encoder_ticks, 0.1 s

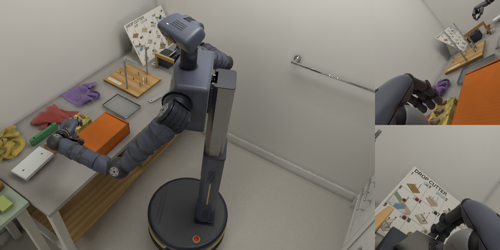R joints -49 40 58 66 -22 37 78, 214 -794 158, 63 -29 -72, 65 -30 70, 0, tips 15 42 123, 23 52 125, 6 54 124, -10 41 56, -22 41 51. L joints 39 19 -26 68 95 -77 -76, 578 69 153, 3 -50 -86, -4 86 -50, 44, tips 15 -17 125, 21 -76 125, 4 -76 125, -13 -77 122, -27 -79 109. Torso joints 798. Base. Camera -74 1093 1312, 7 -71 -70, -99 -14 4
1486,2498,2706,2803,1795,2464,2931,0,15,42,123,23,52,125,6,54,124,-10,41,56,-22,41,51,2487,2268,1756,2816,3128,1174,1181,44,15,-17,125,21,-76,125,4,-76,125,-13,-77,122,-27,-79,109,798,0,0,2048

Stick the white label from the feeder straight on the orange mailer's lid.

1415,2499,2749,2871,1811,2436,2979,0,16,48,121,22,47,123,6,51,123,-10,43,56,-21,41,51,2487,2269,1756,2818,3128,1175,1182,44,15,-17,125,21,-77,125,4,-76,125,-13,-77,122,-28,-79,110,798,0,0,2048
